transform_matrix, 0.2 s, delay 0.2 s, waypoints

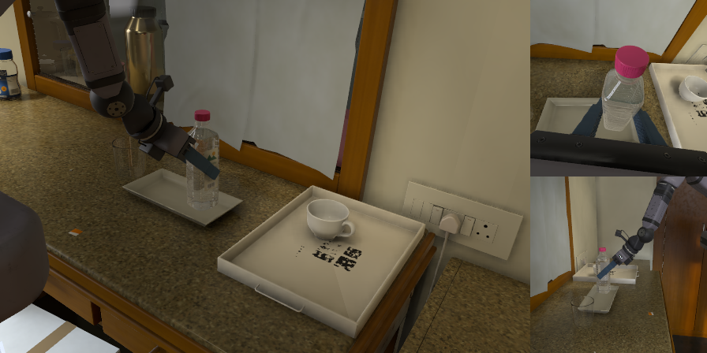R 622 128 109, 70 -12 -70, -16 -99 1, 55. Camera -61 -462 550, 75 48 -45, 56 -83 6
matrix: 0.692 -0.158 0.704 0.622 -0.104 -0.987 -0.119 0.128 0.714 0.010 -0.700 0.109; gripper: 0.055

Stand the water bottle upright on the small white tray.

matrix: 0.690 -0.158 0.706 0.620 -0.103 -0.987 -0.120 0.128 0.716 0.010 -0.698 0.096; gripper: 0.045
